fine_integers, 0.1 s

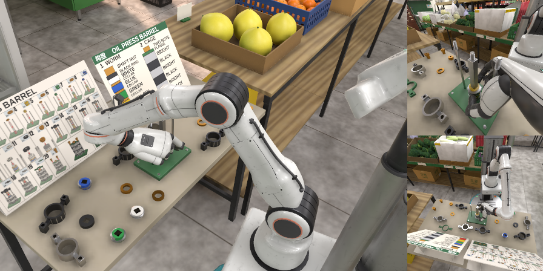R 536 -171 62, 12 -57 -81, -97 -22 2, 28, tips 24 31 155, 24 97 156, 9 64 90, -14 61 80, -31 59 73. Base. Camera 74 635 959, 27 -69 -67, -91 -41 6
53642,-17113,6221,20888,-16533,6566,2797,2393,3107,15543,2400,9712,15627,926,6357,8959,-1431,6069,7976,-3102,5925,7270,0,0,0

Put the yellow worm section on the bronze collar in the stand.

53613,-17167,6270,20941,-16555,6622,3369,2301,2737,16017,2305,10366,15911,927,6141,10065,-1429,5762,8663,-2996,5603,7949,-15,-8,-4
